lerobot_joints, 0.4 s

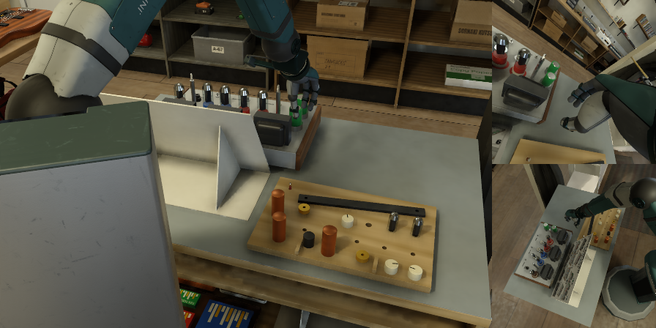R joints 49 45 102 -4 0, 468 -449 199, 0 0 -100, 65 -76 0, 34, tips 15 22 124, 24 71 125, 6 71 125. Torso joints 789. Base. Camera -492 -138 767, 80 -14 -59, -20 -98 -3
{"j1.pos": 49.2, "j2.pos": 45.3, "j3.pos": 101.8, "j4.pos": -4.3, "j5.pos": 0.0, "grip.pos": 35, "thumb_x.pos": 14.8, "thumb_y.pos": 22.4, "thumb_z.pos": 124.4, "index_x.pos": 24.1, "index_y.pos": 71.3, "index_z.pos": 125.4, "middle_x.pos": 6.5, "middle_y.pos": 71.4, "middle_z.pos": 125.0, "t1.pos": 788.6, "forward.pos": 0.0, "left.pos": 0.0, "turn_left.pos": 0.0}

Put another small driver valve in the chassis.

{"j1.pos": 58.9, "j2.pos": 46.1, "j3.pos": 105.2, "j4.pos": -8.6, "j5.pos": 0.1, "grip.pos": 35, "thumb_x.pos": 14.9, "thumb_y.pos": 22.2, "thumb_z.pos": 124.4, "index_x.pos": 24.1, "index_y.pos": 70.8, "index_z.pos": 125.3, "middle_x.pos": 6.4, "middle_y.pos": 71.5, "middle_z.pos": 125.0, "t1.pos": 788.6, "forward.pos": 0.0, "left.pos": 0.0, "turn_left.pos": 0.0}
